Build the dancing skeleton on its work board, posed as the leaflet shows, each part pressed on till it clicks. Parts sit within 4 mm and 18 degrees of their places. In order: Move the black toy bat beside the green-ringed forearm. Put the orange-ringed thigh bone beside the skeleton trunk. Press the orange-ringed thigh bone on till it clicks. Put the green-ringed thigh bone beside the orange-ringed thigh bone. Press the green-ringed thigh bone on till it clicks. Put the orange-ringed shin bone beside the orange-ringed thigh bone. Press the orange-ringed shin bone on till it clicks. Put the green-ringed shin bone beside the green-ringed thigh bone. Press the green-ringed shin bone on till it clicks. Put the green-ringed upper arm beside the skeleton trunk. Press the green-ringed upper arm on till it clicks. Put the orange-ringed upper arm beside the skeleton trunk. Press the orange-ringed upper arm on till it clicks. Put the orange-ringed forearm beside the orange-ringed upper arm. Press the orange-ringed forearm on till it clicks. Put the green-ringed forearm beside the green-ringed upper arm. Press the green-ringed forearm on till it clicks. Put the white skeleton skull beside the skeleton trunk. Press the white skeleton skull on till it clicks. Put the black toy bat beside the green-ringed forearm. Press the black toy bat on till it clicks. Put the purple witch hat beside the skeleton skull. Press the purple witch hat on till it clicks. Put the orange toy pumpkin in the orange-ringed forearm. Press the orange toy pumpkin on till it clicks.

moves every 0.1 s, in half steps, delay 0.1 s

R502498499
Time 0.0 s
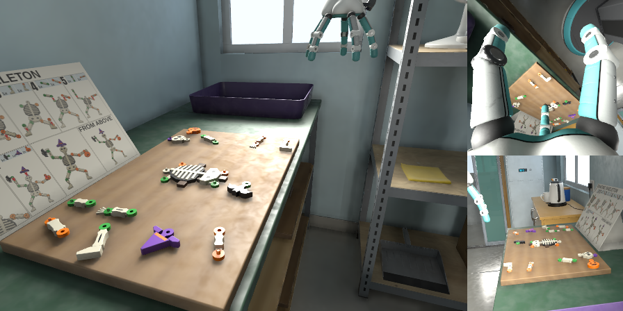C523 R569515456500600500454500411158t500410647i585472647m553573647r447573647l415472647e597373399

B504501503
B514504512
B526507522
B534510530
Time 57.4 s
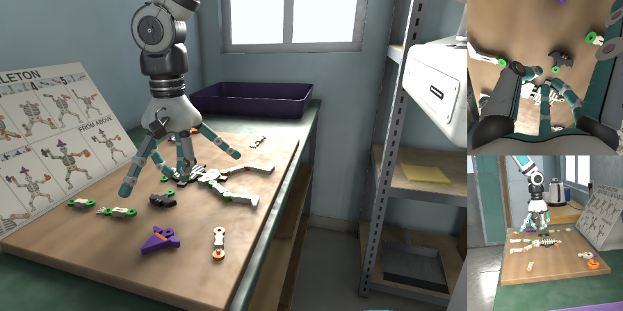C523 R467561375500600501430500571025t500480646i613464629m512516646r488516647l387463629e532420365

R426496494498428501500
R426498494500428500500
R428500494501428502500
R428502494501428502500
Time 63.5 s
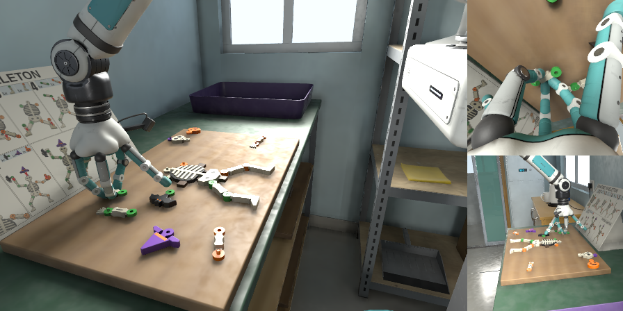C523 R435571379500600500471500404012t500486647i608465634m508511647r492511647l391465633e514445368

R502478501
R504472501i496501503m499497498l501500501
R509474504500490500500i497501502
R517478510500474500500
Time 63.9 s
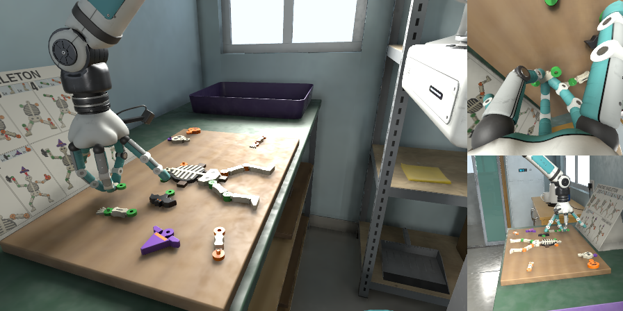C523 R435566379500600500474500403012t500486647i605466636m508511647r492511646l393465634e516442368

R532478519500452500500i498501502
R546478525499432498500
R551486528499422498500
R551496528500420500500i502499498m500497499
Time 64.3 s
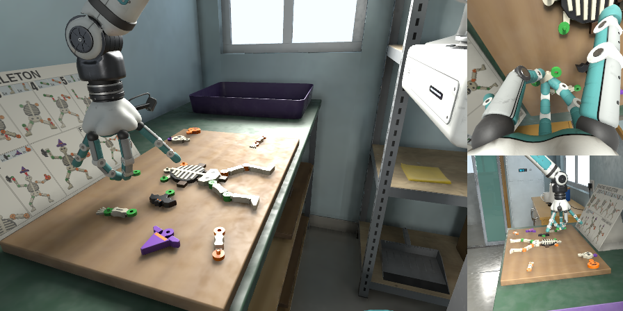C523 R444563384500600500521500402012t500486647i604467637m508511646r492511646l393465634e521434370

R553510528500420500500
R550518526500424500500
R538520519500444500500
R524518512500466500500
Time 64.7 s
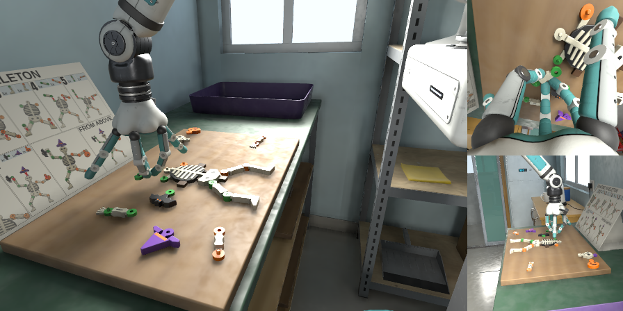C523 R453566389500600500565500424012t500486647i603467638m508511647r492511646l393465634e523431372

R512510505500484500500
hold
R502498501500500500500
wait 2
R498502501500502500500
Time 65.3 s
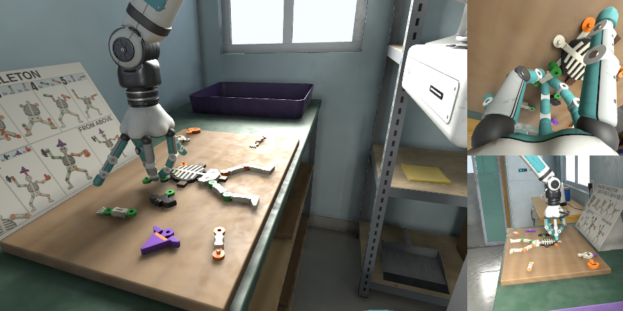C523 R455568390500600500573500432012t500486647i603467638m508511647r492511646l393465634e523431373

R496506499500504500500r500497499
R498508499
R500506500
R502504501
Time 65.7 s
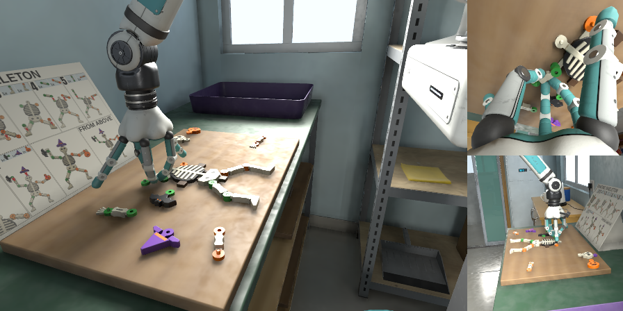C523 R454570389500600500572500430012t500486647i603467638m508511647r492511647l393465634e522433373

R502506501
R502506501
R502504501
hold
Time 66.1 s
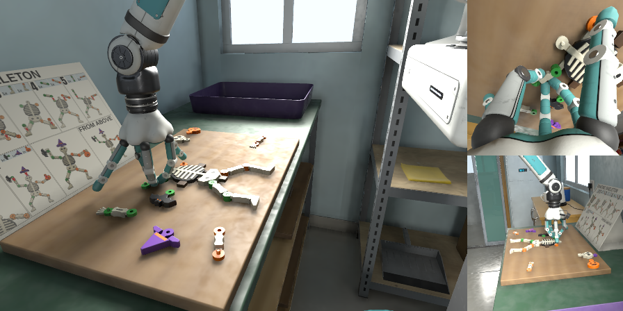C523 R454571389500600500572500431012t500486647i603467638m508511647r492511647l393465634e522434374

hold
hold
Rt500502499i502499498m500499500r500498500
Rt500501500i501500500m499500500r500499500
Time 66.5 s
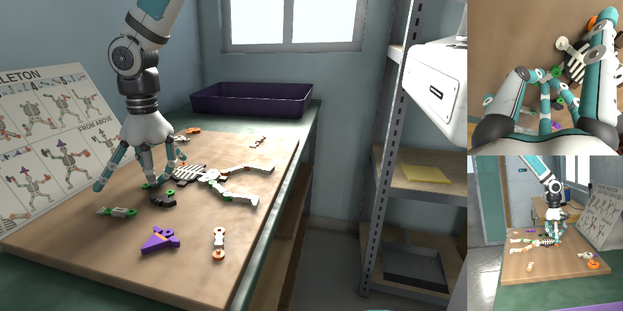C523 R454571389500600500572500431012t500486647i602467638m508512647r492512647l393465634e522434374

Rt500499500m500501500r500501500
Rm501500500r499501500
Rt500499500m502501500
Rt500498500i499500501r499501500
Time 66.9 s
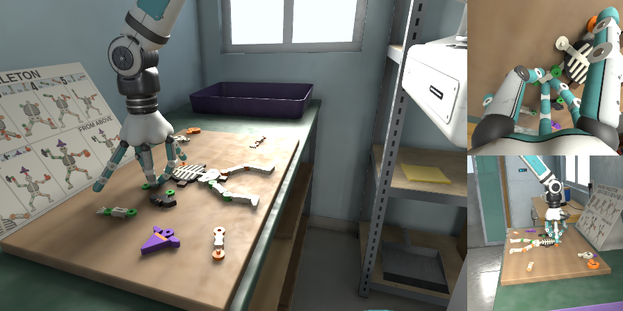C523 R454571389500600500572500431015t500485647i603467638m509512647r492513647l393465634e522434374

Rt500496500i498500502m503503500r497503500
Ri501499499m502503500l499500499
Ri506498495l497499497
Ri508498493r499501500l495499496
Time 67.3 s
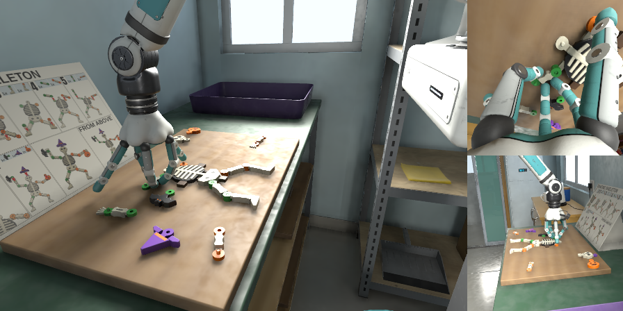C523 R454571389500600500572500431021t500481647i602466638m511515647r489515647l393465635e522434374

R502492499i508498493l496499497
R502478499i506498495l496499497
R515474502500508500500l496499496
R540482504500522500500i502499498l497499497
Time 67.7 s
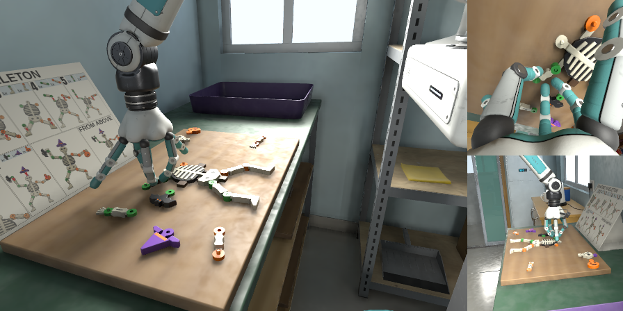C523 R455568389500600500570500429023t500481647i612464630m511516647r489515647l390464632e523431373

R545496505500524500500l497499497
R526506504500514500500
R507512502i503499497l496499496
R502514499l497499497
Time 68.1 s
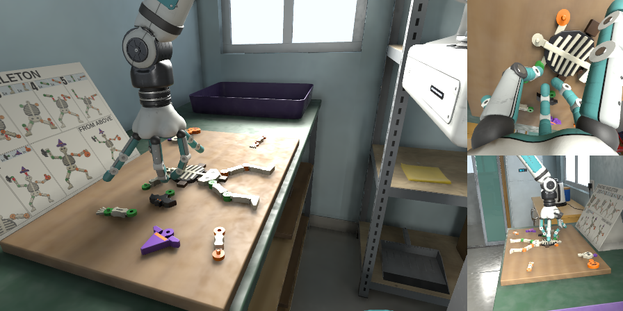C523 R461569390500600500561500421022t500481647i610464632m511516647r489515647l389464631e526428374

R502516499t500499500
R504522499i502499498
R506524498t500496502
Ri501500499
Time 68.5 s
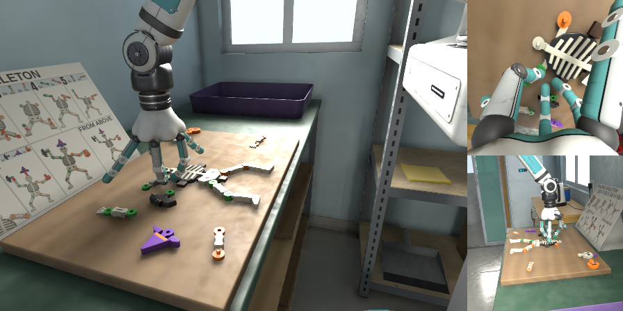C523 R460570390499600501561502421019t500485644i612463630m511516647r489515647l389464631e525430374

Rt500492505
hold
Rt500490506
Rt500489507
Rt500488507
R507512496t500487507
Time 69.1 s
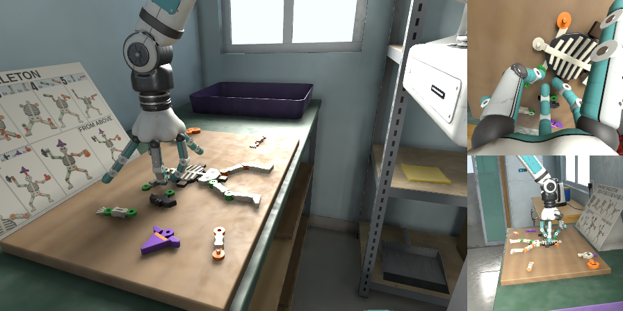C523 R460570390499600501561502421019t500486644i611464631m511516647r489515647l389464631e525430374

R508500498t500486507
R506490498t500486507
R504480501t500488505
R507474494498496501500t500491503m501501500r499501500
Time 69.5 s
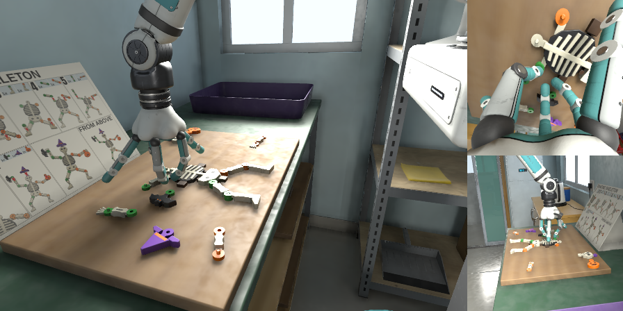C523 R460568390500600501562501421024t500478649i611464631m511516647r489515647l389464631e525429373

R516474481498490501500t500503498
R532478455500476500500t500508496
R548476423500462500500t500508496
R560478404500452500500t500505497
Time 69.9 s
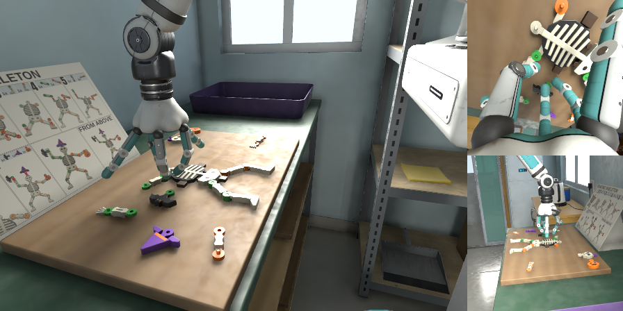C523 R464564385500600500569500427028t500475649i611464631m512516647r488516647l389464631e529423371

R563484401499450498500
R563492401499450498500
R564498403498450501500
R564506403498450501500
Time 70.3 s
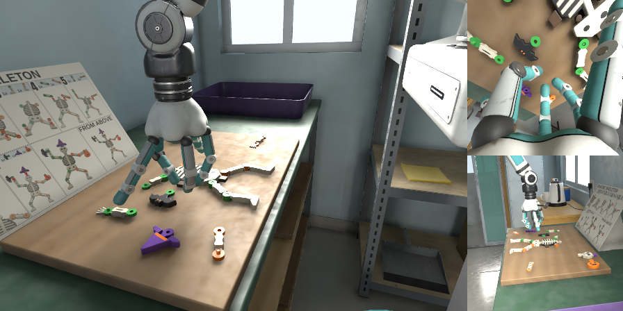C523 R479560360500600501592500462025t500480647i611464631m512517647r488516647l388464631e538413357

R563512401499450498500
R554516416499458498500
R537516445498472501500
R520510472498486501500
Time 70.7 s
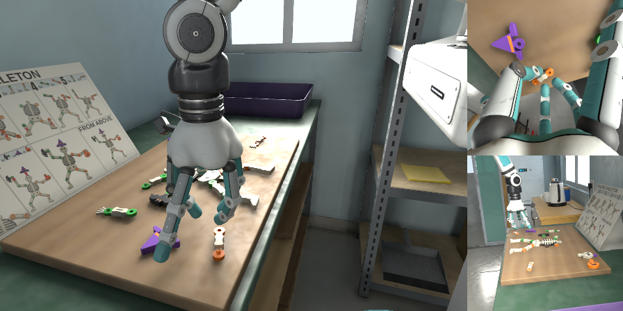C523 R491563340500600501600500495025t500480647i611464631m512517647r488516647l388464630e540412347

R508504492
hold
hold
hold
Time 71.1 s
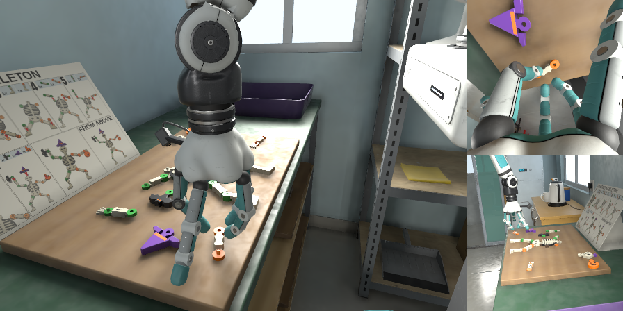C523 R492565338500600501600500499025t500480647i611464631m512517647r488516647l388464630e540412347

R502512501m499499500r501499500l499499499
R502526501t500503498i500499500m498497498r503497498l501500500
R502528501t500501500i501499498m499498500r501498500l499499499
R502520501t500501500i501500499m499499499r501498499l499500499
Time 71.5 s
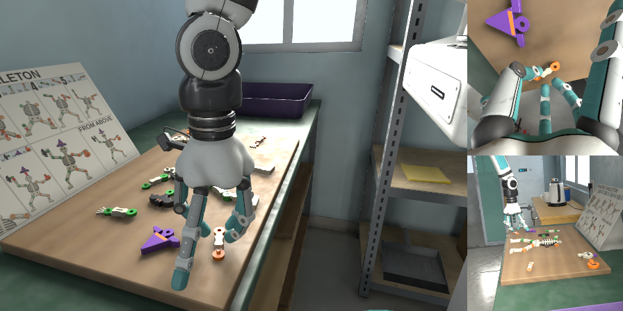C523 R492568338500600500600500499023t500480646i611464631m512516647r489516647l389464631e538414346

R502514501t500502499i499501501m499498499r501498499l502501502
R502508501t500500501i502500499m499499500r501499500l499500499
Rt500503501m498497501r502497501
Rt500503501
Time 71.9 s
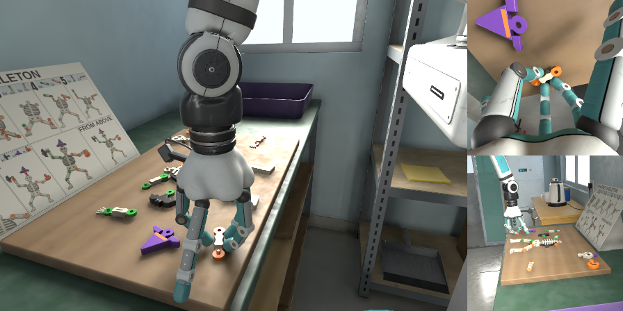C523 R492571338500600500600500499018t500482646i612464630m510514646r490513646l389464631e535416346

Rt500505500m497497500r503496500
Rt500505500m497496500r504495500
Rt500501500m497495500r501498500
Rt500502498m499498498r502498498
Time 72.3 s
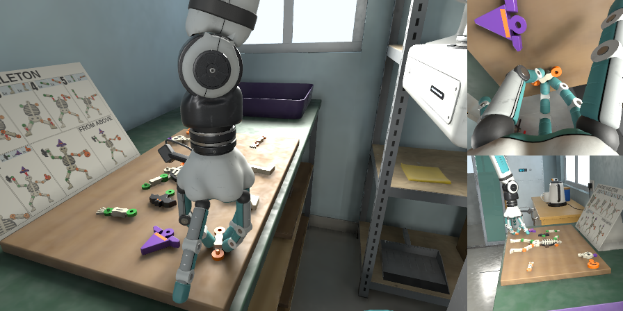C523 R492572338500600500600500499013t500485647i612464630m508512647r492511648l387463629e535416346

Rt500504497i499500501m498497497r502496497l504501504
Rt500505497i497501502m499499497r502497497l506502505
R502492501t500506498i496501503m498497499r502496498l506502505
R502486501
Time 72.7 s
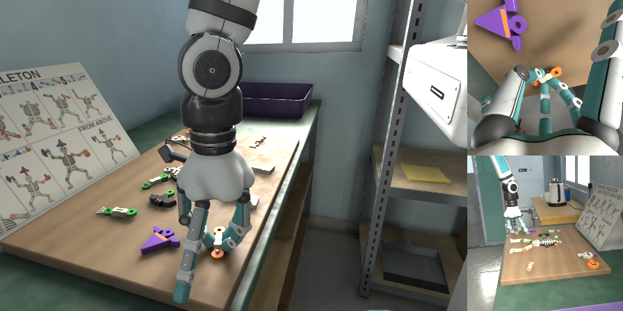C523 R492571338500600500600500499011t500485647i609465632m508511646r493510647l391465633e535416346

R502478501i494502504l505502504
R501474502
R500480508500510500500
R498488517500524500500
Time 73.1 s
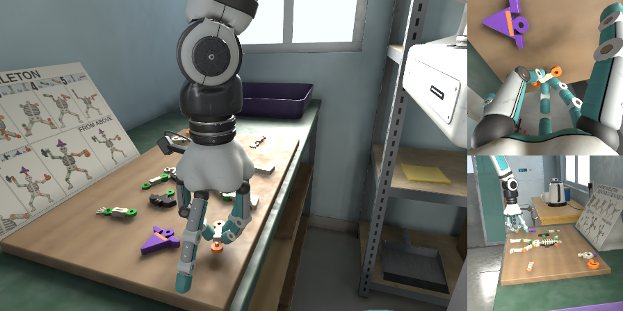C523 R492568338500600500600500499011t500486647i604466636m508511647r492511647l396466636e538414347

R492488533500546500500i499500502m498496498l502500501
R487488547500566500500
R486488551500574500500
R488490551500576500500i501500499
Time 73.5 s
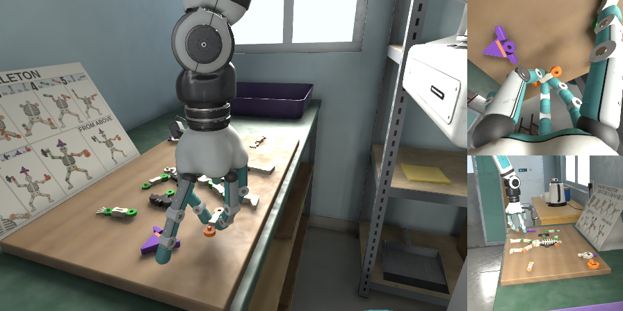C523 R490565345500600500594500466011t500486647i604466637m508511647r492511647l398467638e539413350

R489490552500576500500i503499497
R487492553500576500500
R486492551500576500500
R486494551500574500500
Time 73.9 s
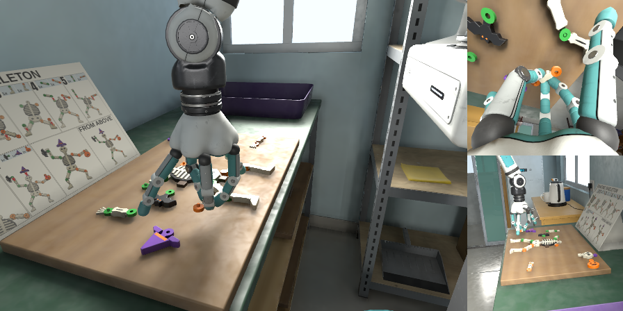C523 R487563356500600500559500420011t500486647i602467638m508511647r492511647l399467638e538413357

R487494553502574501500
R489496552502576501500
R488496551500576500500
R486496551500576500500
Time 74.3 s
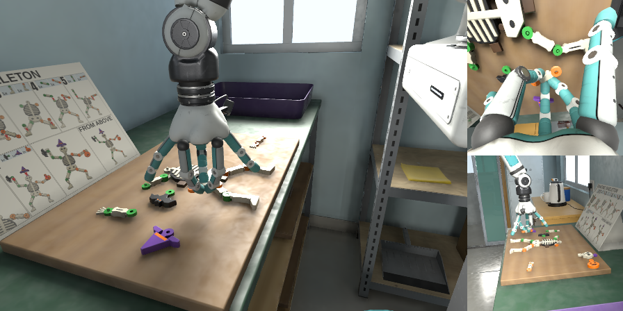C523 R483563369500600500498500400011t500486647i602467639m508511647r492511647l399467638e537414364

R487498553500574500500
R487498553500574500500
R489500552502576499500
R486500551502576501500
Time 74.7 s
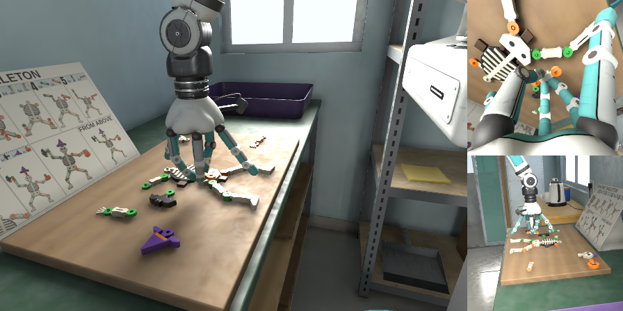C523 R480562379500600500450500413011t500486647i602467639m508511647r492511647l399467638e536415368

R486500551501576502500
R489502552500576500500
R487504553500574500500
R487504553501574502500
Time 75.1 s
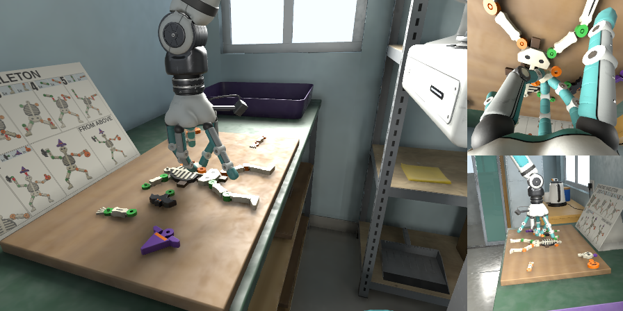C523 R477563390500600500410500456011t500486647i602467639m508511647r492511647l399467638e535418374

R488504551501576502500
R486504551500576500500
R487506553500576500500m498496497r501496498
R487508553500576500500
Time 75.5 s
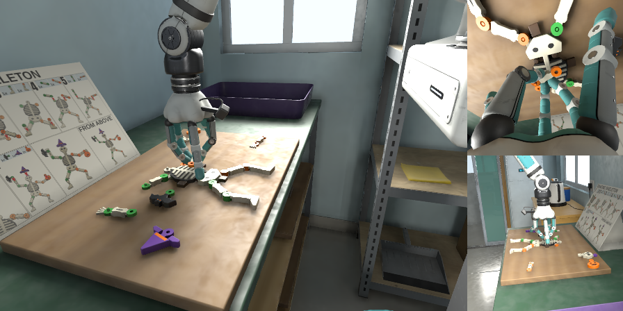C523 R474564402500600500401500512011t500486647i602467639m508511647r492511647l399467638e533422380

R488510551500576500500
R490510548502572501500
R493508537502554501500
R495504522501532502500
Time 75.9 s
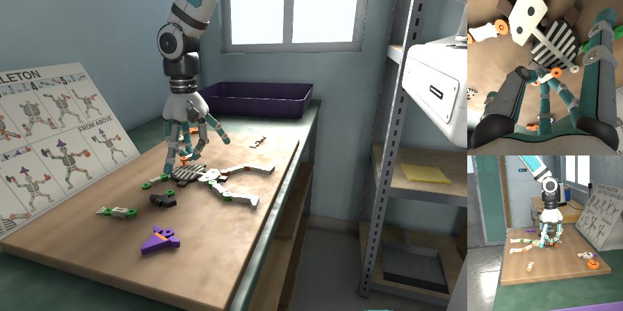C523 R471567413500600500423500564011t500486647i602467639m507511647r492510647l399467638e531427385

R499502511500514500500
R501500504500504500500
R502498499
hold
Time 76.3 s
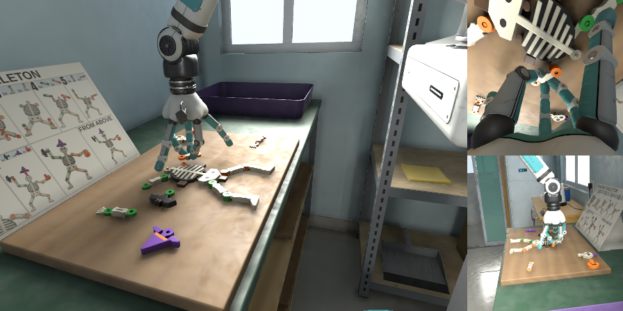C523 R470568416500600500434500575011t500486647i602467639m507511647r492510647l399467638e531428387

hold
hold
R503502503m499496498
R504508507
R503508505
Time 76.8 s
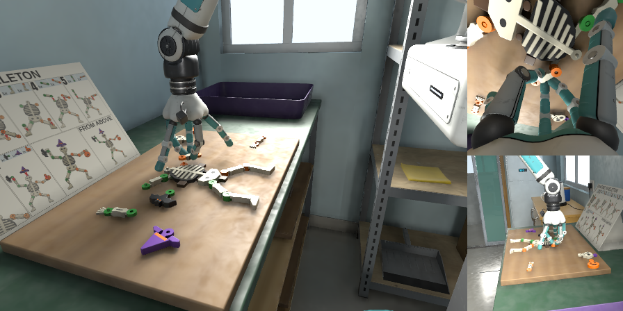C523 R470569417500600500434500575011t500486647i602467639m508511647r492510647l399467638e530429388

R503508503
R502508501
R502506499
R502504499
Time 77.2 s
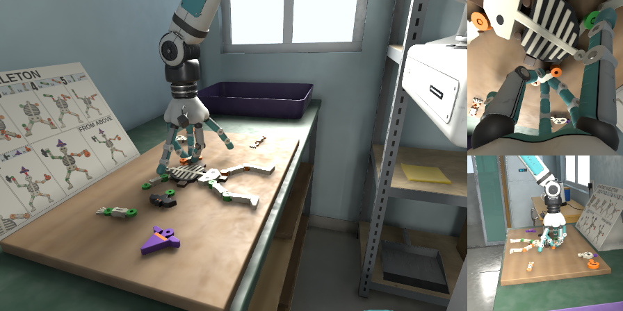C523 R470571417500600500434500575011t500486647i602467639m508511647r492510647l399467638e530430388

R502504499
R502502501
hold
hold
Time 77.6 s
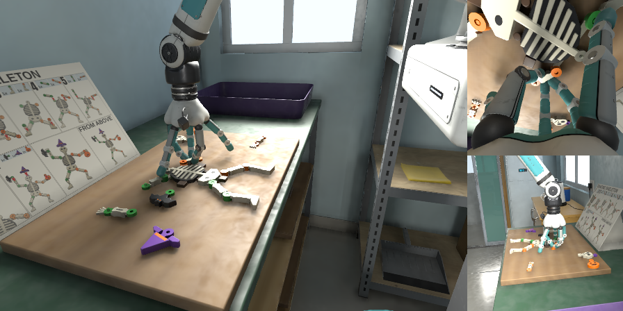C523 R470571417500600500434500575011t500486647i602467639m508511647r492510647l399467638e529430388

hold
R502500499t500503498i503499498m500498499r501498499
Rt500501500i501500500m500499500r501500500
Rt500499500m500501500r500501500
Rt500499500m501501500r499501500
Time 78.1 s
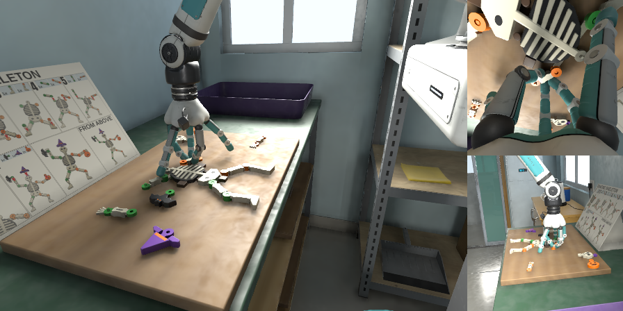C523 R470571417500600500434500575012t500486647i603466638m508511647r492511647l399467638e529430388

Rt500499500i499500501
Rt500498500i498500501m501501500r498501500
Rt500495500i498501502m503503500r497503500
Rt500496500i499500501
Rt500498500m502502500
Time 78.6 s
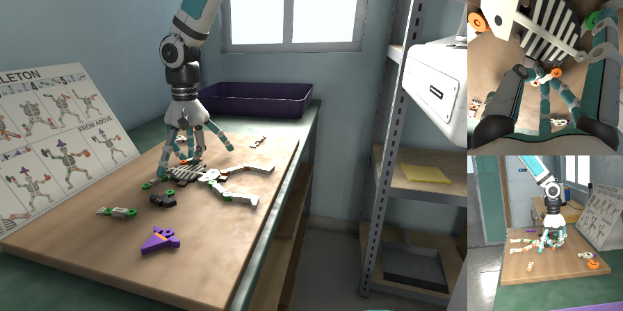C523 R470571417500600500434500575020t500481647i602467638m510514647r490514647l399467638e529430388

hold
R502490501
R502476501
R487474499i503499498l497499498
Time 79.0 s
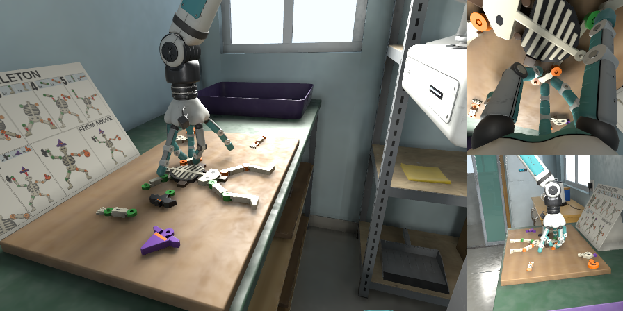C523 R470570417500600500434500575022t500480647i601467639m511515647r489515647l399467638e530430388

R460484496t500501500i506498495l493498495
R455498495t500501499r500500499l491498493
R476508496i506498495l492498494
R498512499i507498494
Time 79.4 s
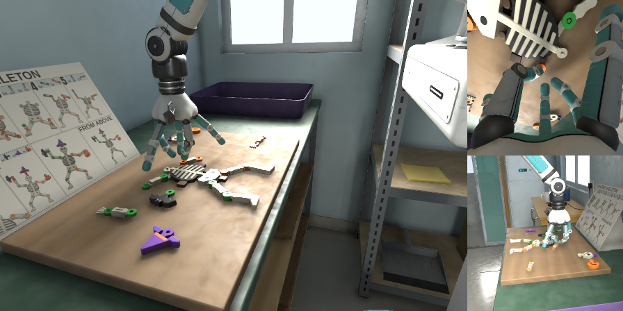C523 R463568416500600500434500575021t500481647i606465635m511515647r489515647l390465632e527432387

R504512501i506498495l497499497
R502516501
R503522503
R501524504t500498502l498499498
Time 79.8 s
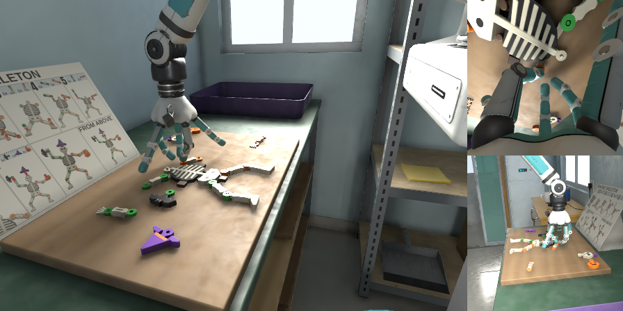C523 R463569416500600500434500575019t500484645i612463630m511515647r489515646l390465632e527433387

Rt500497503l498499498
hold
R501522504t500496504l496499496
hold
R501516504t500495505l496499496
R501504504t500494505l498499498
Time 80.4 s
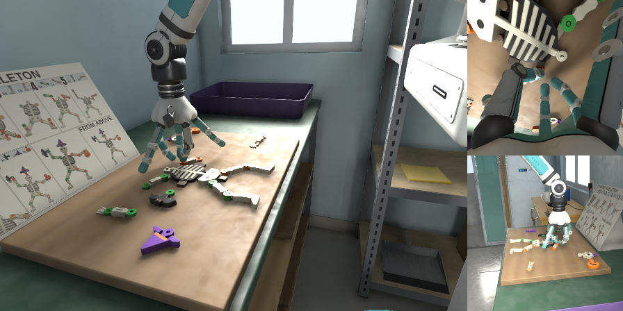C523 R463569416501600499434501575019t500484645i612463630m511515647r489515646l391465632e527434387

R501492504
R502482501t500495503
R507476502501506502500t500494501m501502500r499502500l496499496
R514478507501516502500t500499498
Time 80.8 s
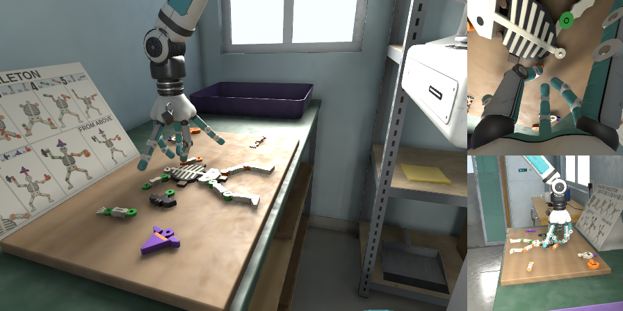C523 R463568416501600500434501575022t500479649i612463630m511515647r489515646l391464633e528432387

R529484515500534500500t500501497
R541484524500558500500i501500499l497499498
R549484531500572500500
R550484533500576500500t500501500l497499497
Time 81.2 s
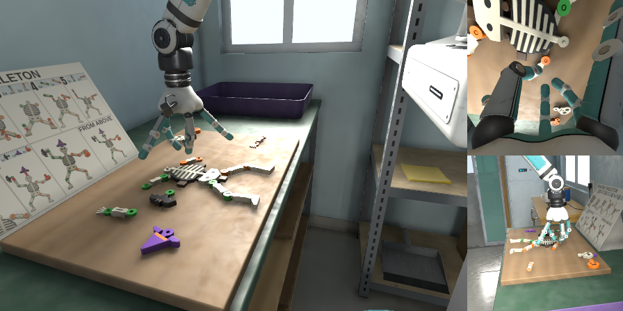C523 R468564419500600500456500590025t500479647i612463630m512516647r488516646l390464632e532427388

R551488530500576500500
R551490530500576500500
R551492530500576500500
R551492530500576500500
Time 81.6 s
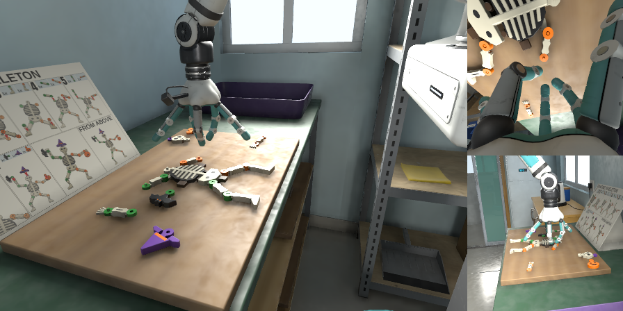C523 R479561426500600500513500599025t500480647i612464630m512517647r488517646l387464629e538423391

R552494532500574500500
R552496532500574500500
R551500530499576498500
R551500530499576498500
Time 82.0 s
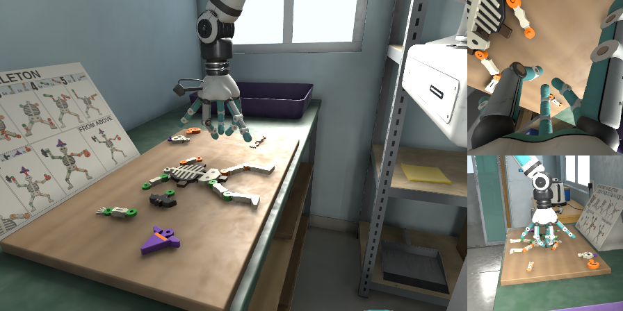C523 R490560433499600500565501576025t500480647i612464630m512517647r488517646l387463629e543419394

R551502530502576499500
R551502530502576499500
R551504528500576500500
R551506530500576500500
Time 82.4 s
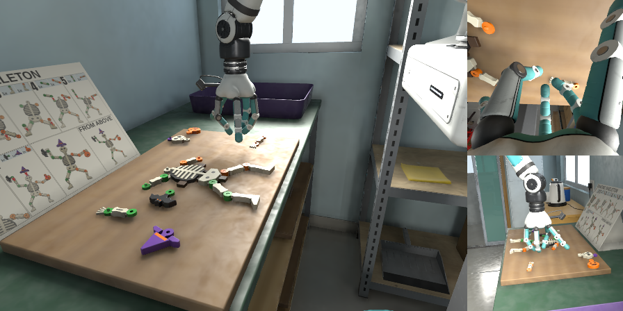C523 R501561440500600500596500527025t500480647i612464630m512517647r488517646l387463629e548418398

R551508530500574500500
R551510530500574500500
R544512526500564500500
R529510517501544498500
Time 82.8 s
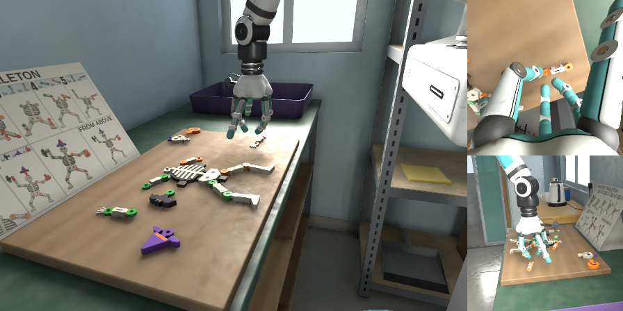C523 R512563446499600500595500470025t500480647i612464630m512517647r488517646l387463629e553418402

R517506508501524498500
hold
hold
hold
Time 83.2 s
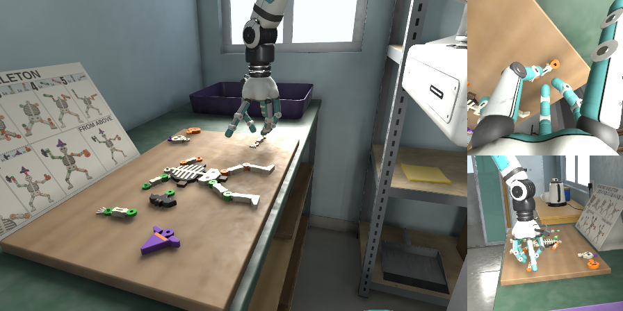C523 R516565449500600500586500449025t500480647i612464630m512517647r488517646l387463629e554419404

hold
hold
R501498498
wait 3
R502514499t500501500m500499500
